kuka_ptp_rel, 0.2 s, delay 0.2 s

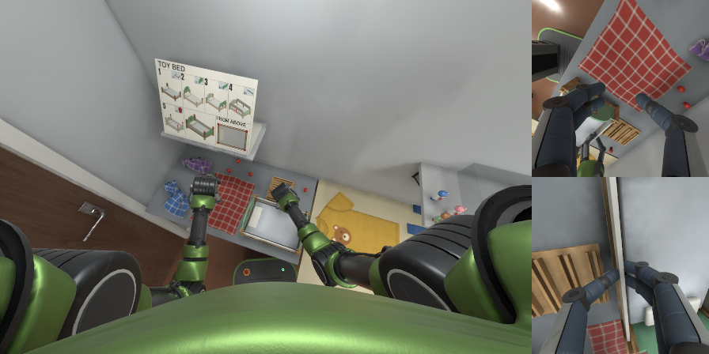R joints -21 1 71 -26 -53 -125, 447 -106 75, -16 6 -99, -91 37 17, 2, tips 0 -9 145, 12 10 147, -12 10 147. L joints -5 -10 109 -13 -60 -160, 463 208 233, 0 0 -100, 98 21 0, 42, tips 0 30 145, 12 -29 147, -12 -29 147. Torso joints 839. Base. Camera 97 -3 1066, 47 -3 -88, -6 -100 0

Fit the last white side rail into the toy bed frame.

R: GRIP(19.2)
R: SET_thumb({thumb_x 0.0, thumb_y -7.9, thumb_z 0.4})
R: SET_index({index_x 0.0, index_y 6.7, index_z 0.5})
R: SET_middle({middle_x 0.0, middle_y 6.7, middle_z 0.5})
L: GRIP(41.9)
